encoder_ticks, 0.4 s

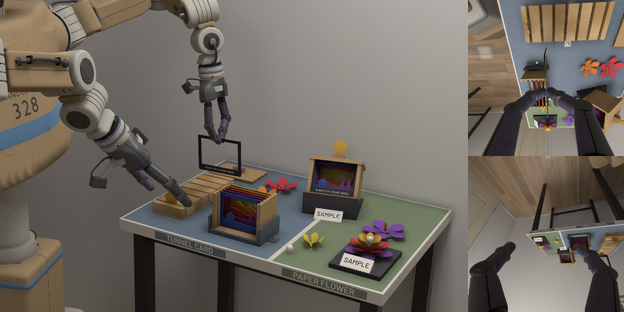R joints 117 45 -112 133 -46 -15 33, 405 -142 266, 46 44 -77, -77 64 -9, 102, tips 0 -60 146, 0 59 147. L joints 118 55 -117 114 -72 7 39, 392 347 211, 16 -7 -98, 31 95 -1, 0, tips 0 8 145, 0 -5 146. Torso joints 609. Base. Camera 784 -1397 807, -19 92 -34, 98 21 3
3377,2562,772,3560,1525,1877,2420,102,0,-60,146,0,59,147,3391,2675,718,3341,1228,2127,2494,0,0,8,145,0,-5,146,609,0,0,2048

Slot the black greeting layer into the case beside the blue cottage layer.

3377,2562,772,3562,1525,1876,2421,102,0,-60,146,0,59,147,3313,2491,763,3202,1280,2126,2556,0,0,-1,141,0,9,139,609,0,0,2048
